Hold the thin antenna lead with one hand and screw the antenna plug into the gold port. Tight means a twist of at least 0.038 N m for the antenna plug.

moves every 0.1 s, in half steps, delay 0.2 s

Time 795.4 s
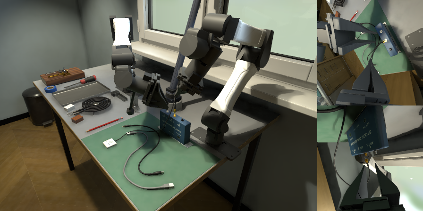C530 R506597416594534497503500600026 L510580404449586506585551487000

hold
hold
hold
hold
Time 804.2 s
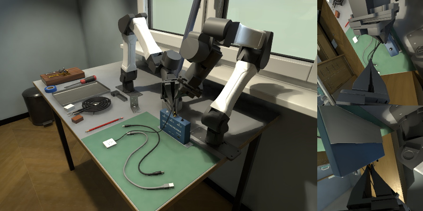C530 R512603410501533406600494499008 L510583403447585504584553486000

R474530515505578509500
R489526509504556505500
R503524500502536503500
R507524499
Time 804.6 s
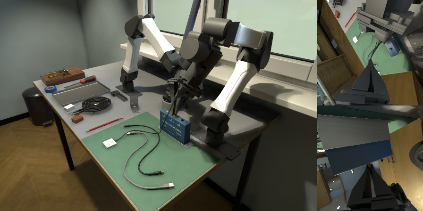C530 R510603411466532412593495463008 L510583403447585504584553486000

hold
hold
hold
R525522496509492495517
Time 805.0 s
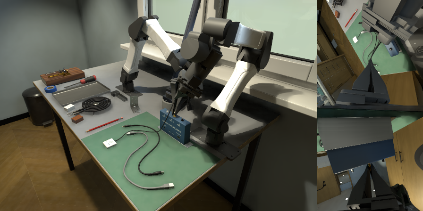C530 R510603411458531415589496455008 L510583403447585504584553486000

R539514495514480495500
R556488487507454492500
R562456482494426495500
R563442489484392499500
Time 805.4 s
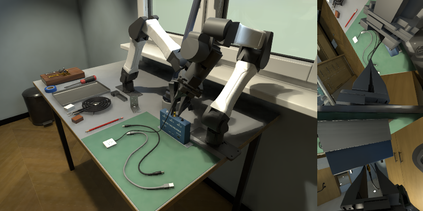C530 R512604411463534414591496459025 L510583403447585504584553486000

R572438502480360498500
R573446516480340500500
R569458530481330502500
R563482542487326500500
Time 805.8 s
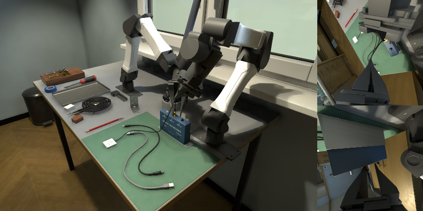C530 R513604411502536407600499501025 L510583403447585504584553486000

R553504552496326501500
R538512562500328497500
R500500500500506500500 L500500500500500500500
hold
